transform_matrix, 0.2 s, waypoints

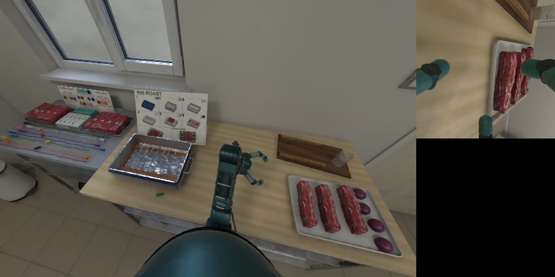R 462 -219 118, 8 -79 -60, -55 -54 64, 90, tips 0 -54 152, 46 27 152, -46 27 152. Base. Head 0 47. Camera 110 0 699, 68 0 -73, 0 -100 0
matrix: 0.831 -0.551 0.077 0.462 -0.284 -0.538 -0.794 -0.219 0.479 0.637 -0.603 0.118; gripper: 0.090; thumb: 0.000 -0.054 0.152; index: 0.046 0.027 0.152; middle: -0.046 0.027 0.152
base: 0.000 0.000 0.000
head: -0.001 0.821

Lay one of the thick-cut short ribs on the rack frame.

matrix: 0.619 -0.779 -0.101 0.435 -0.614 -0.400 -0.681 -0.266 0.490 0.483 -0.726 0.118; gripper: 0.091; index: 0.047 0.026 0.152
